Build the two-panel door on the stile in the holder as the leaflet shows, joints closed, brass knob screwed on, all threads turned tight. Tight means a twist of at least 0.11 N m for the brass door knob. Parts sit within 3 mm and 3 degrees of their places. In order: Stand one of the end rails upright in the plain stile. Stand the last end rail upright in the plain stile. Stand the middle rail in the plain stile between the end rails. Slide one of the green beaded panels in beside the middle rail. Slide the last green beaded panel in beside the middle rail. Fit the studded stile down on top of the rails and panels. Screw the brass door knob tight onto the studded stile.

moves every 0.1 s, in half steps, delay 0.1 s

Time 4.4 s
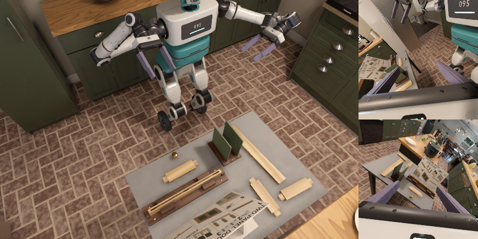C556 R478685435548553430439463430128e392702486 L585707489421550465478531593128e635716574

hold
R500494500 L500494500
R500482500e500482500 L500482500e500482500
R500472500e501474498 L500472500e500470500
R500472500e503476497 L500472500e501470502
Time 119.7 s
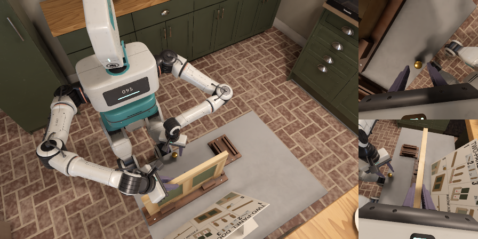C556 R488732326548584526548500412019e386679336 L486782385500600500403500526060e546716429

L500502500
L500518500
L501536502
L501544502
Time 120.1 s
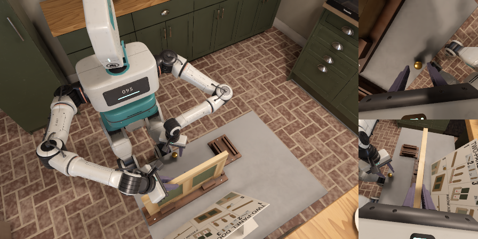C556 R488732326548584526548500412019e386679336 L486785385500600500403500526060e546717429

L502542501
L502532499
L500520500
L499510498
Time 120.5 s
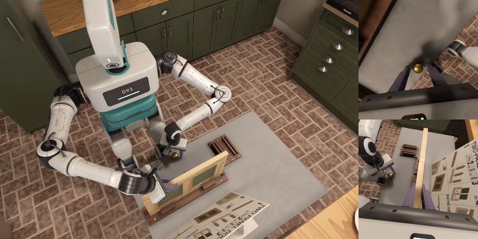C556 R488732326548584526548500412019e386679336 L486793385500600500403500526060e545721431

hold
L500500500
L500500500500500500460
L500500500500500500460
L500500500500500500460
hold
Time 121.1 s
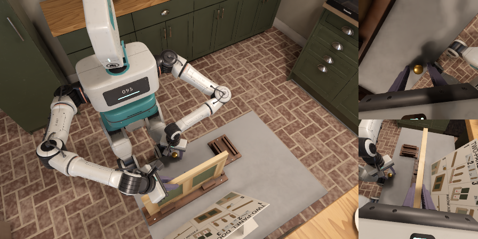C556 R488732326548584526548500412019e386679336 L486793385500600500403500526060e545721431

L500500500500500500460
L500500500500500500465
L500498500
L500490500
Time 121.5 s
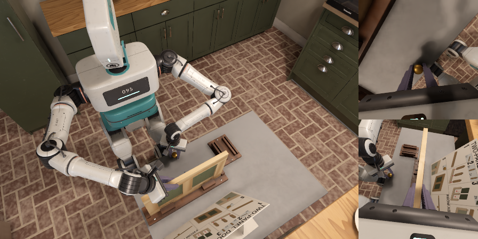C556 R488732326548584526548500412019e386679336 L486793385500600500403500526030e545721431

L500476500
L500458500
L501446498
L502454499
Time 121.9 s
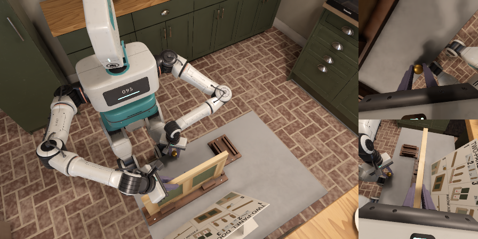C556 R488732326548584526548500412019e386679336 L486788385500600500403500526030e546719430

L500468500
L500484500
hold
hold
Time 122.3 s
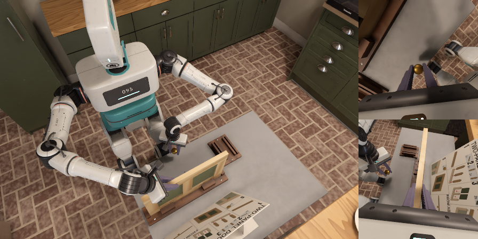C556 R488732326548584526548500412019e386679336 L486781385500600500403500526030e546716430

hold
L499488496495498506500
L499472490489496514500
L499456484483494522500
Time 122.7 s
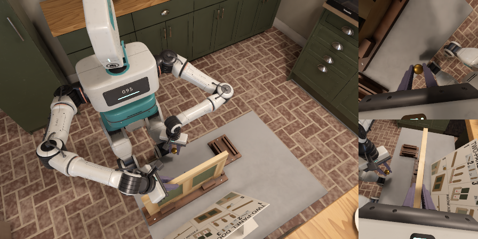C556 R488732326548584526548500412019e386679336 L486779384497600498403498525030e547716430

L500444479478492525500
L499438477477490528500
L499436475477490528500
L499436475477492528500
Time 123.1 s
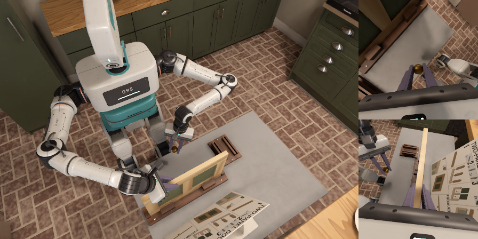C556 R488732326548584526548500412019e386679336 L486766380479596481404483520030e553712443

L499436477476492530500
L499434477476490530500
L501434477477490528500e510480562
L501434477477492528500
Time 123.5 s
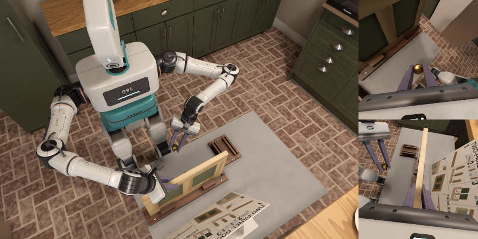C556 R488732326548584526548500412019e386679336 L486752375461584463408466518030e556710457

L501432477477492528500
L501432477477490528500
L501432477476490530500
L502432479476490530500
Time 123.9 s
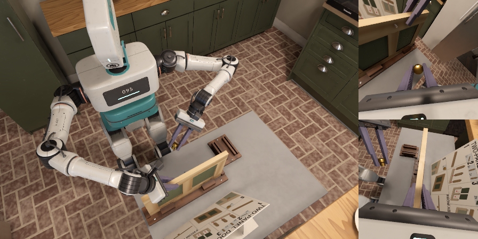C556 R488732326548584526548500412019e386679336 L486737370448567446416450519030e557706469

L504432480477490528500
L506434479477490528500
L508440477477490528500
L512448476479488529500
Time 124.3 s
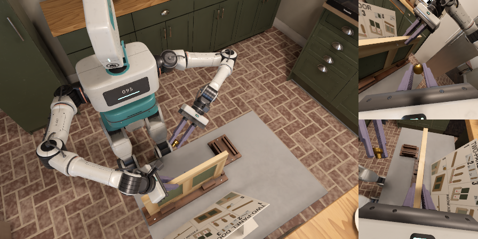C556 R488732326548584526548500412019e386679336 L487723365441544432426437523030e557705478

L514456477483484528500
L518466478485482527500
L522474477485480527500
L528484475489478526500
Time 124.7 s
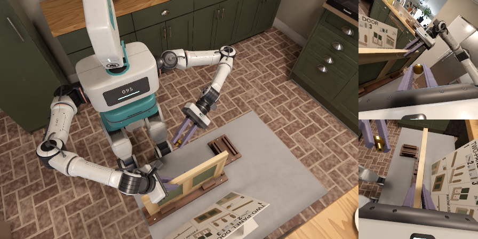C556 R488732326548584526548500412019e386679336 L491714360443522421438425524030e556704483

L530494474492478528500
L534500473493476527500
L536504473493474527500
L532504476494474529500
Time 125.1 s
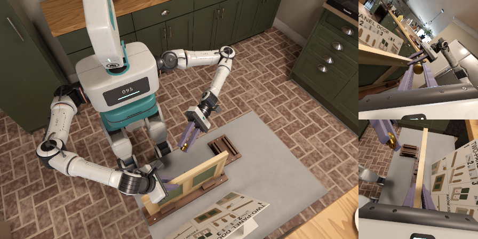C556 R488732326548584526548500412019e386679336 L497712354455506411451415519030e555706485

L533508478496474528500
L530510481495474526500
L522512483495476526500
L514512485496476528500
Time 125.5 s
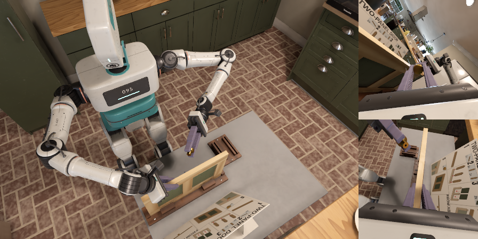C556 R488732326548584526548500412019e386679336 L504714350472495404467407514030e556707482

L507512488496476530500
L498514492498474528500
L492514494498474528500
L487516498498476530500
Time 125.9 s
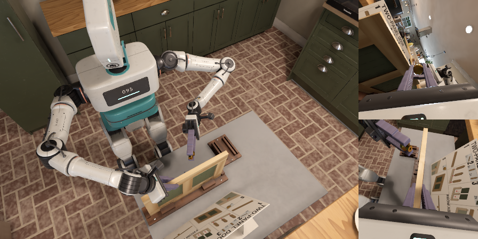C556 R488732326548584526548500412019e386679336 L504717348492489401485402512030e555715475

L485518500498476530500
L482518501498476530500
L480518502498476530500
L480518502498476528500
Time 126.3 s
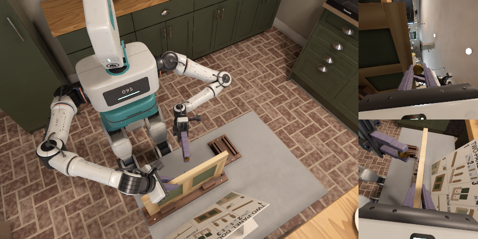C556 R488732326548584526548500412019e386679336 L501721348513489401506401512030e551728464

L482518501498476528500
L482520501498474530500
L480520502500474529500e432564441
L480520502500476527500
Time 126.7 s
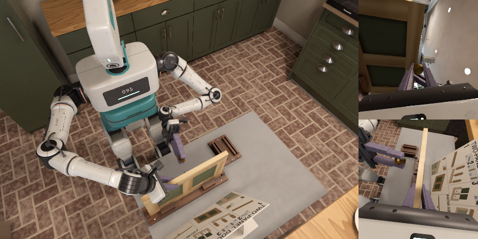C556 R488732326548584526548500412019e386679336 L496725348533493406525404516030e538745452

L483520499498478528500
L495514485498482521500
L508508471500490513500
L515504466
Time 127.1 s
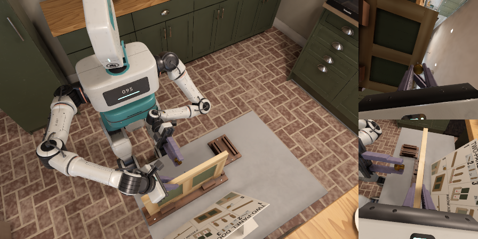C556 R488732326548584526548500412019e386679336 L494729346547499412538410521030e524755442

L516502470496500507500
L509500483478500538500e491508505
L502500493461500572500e474524518
L500500500451500588500
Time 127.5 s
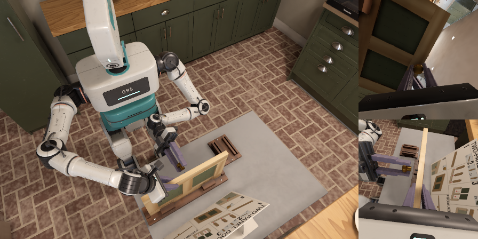C556 R488732326548584526548500412019e386679336 L496729341548500412556423531030e522755440

L501500502448500591500e460534528
L500500500448500591500
L500498500450500590500
L498500501450500590500e454524528
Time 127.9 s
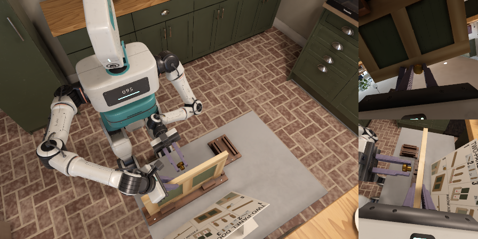C556 R488732326548584526548500412019e386679336 L497729341548500412587491548030e513762446

L500500500452500585500
L500500500470500553500
L500500500489500518500
hold
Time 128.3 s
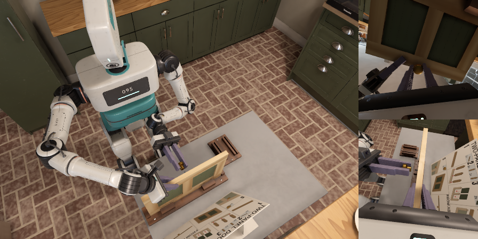C556 R488732326548584526548500412019e386679336 L496729341548500412578545543030e504767451

hold
L503500495
L505500488
L508500485
L510500485
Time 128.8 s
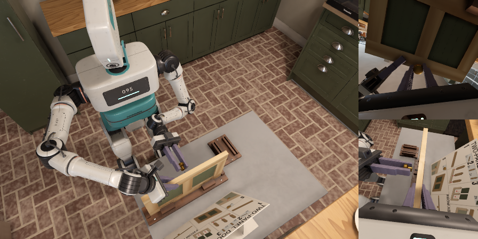C556 R488732326548584526548500412019e386679336 L497729340548500412578545543030e504767451

L508500485
L506500486
L505500490
L504502493505500494500
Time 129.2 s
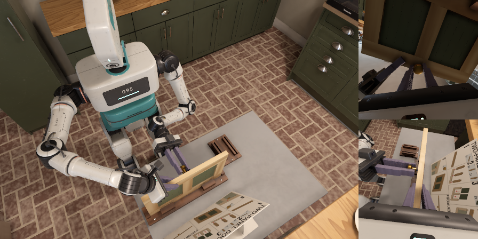C556 R488732326548584526548500412019e386679336 L499729337548500412578545543030e505766449

L505502494522500462500e533486484
L503502497542500425500
L503502497552500407500e554468471
L503502497553500405500
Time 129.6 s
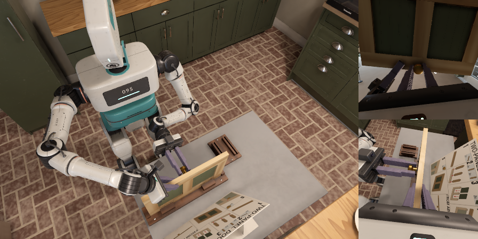C556 R489732326548584526548500412019e386679336 L499729336548500412587515547030e510764446

L503502497555498404500e549462469
L503502497554498402500
L503502497552500403500e545458470
L503502497553500405500
